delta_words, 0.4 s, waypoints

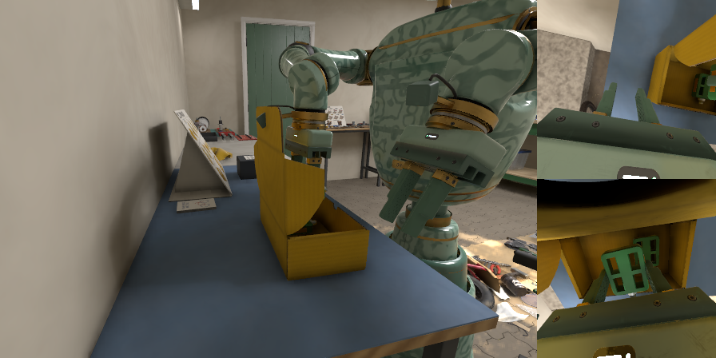R 66 163 508, -7 100 -2, -30 -1 95, 60. L 171 143 318, -45 89 -10, -21 0 98, 34. Base. Camera 278, 0 27 96, 100 1 0

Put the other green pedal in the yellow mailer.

R right 4 down 73 near 33 tipnear 1 cw 6 close 10 L right 0 tipaway 0 B500500500
